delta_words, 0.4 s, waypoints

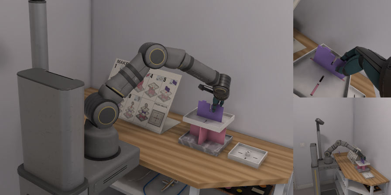R 341 564 1390, -14 96 24, 56 -12 82, 9, tips 12 28 104, 18 49 105, 3 49 105. Base. Camera 736, 2 36 93, 100 -6 0

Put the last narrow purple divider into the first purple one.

R up 42 tipaway 0 open 24t500489500i500513501m501513500 B500500500
